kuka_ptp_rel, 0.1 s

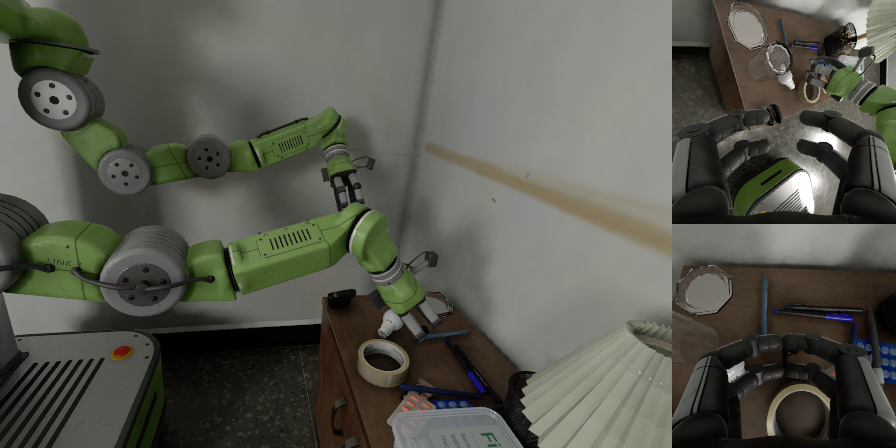R joints -7 26 38 41 21 -79 115, 774 -123 65, 60 4 -80, 7 -100 0, 0, tips 18 -8 130, 18 5 130, -18 9 131, -18 -8 131. L joints 7 36 54 24 86 -129 132, 683 117 211, 18 -60 -78, -22 -79 57, 29, tips 18 23 131, 18 -22 131, -18 -22 131, -18 22 131. Torso joints 234. Camera 460 -609 445, 23 92 -32, 97 -22 8

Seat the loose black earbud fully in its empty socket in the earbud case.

R: PTP_REL {A1 -2.18, A2 -4.34, A3 2.22, A4 4.28, A5 -3.17, A6 1.05, A7 0.39}
R: GRIP(0.2)
L: PTP_REL {A1 -0.62, A2 0.23, A3 -0.62, A4 0.18, A5 -1.28, A6 0.83, A7 0.15}
L: GRIP(28.7)
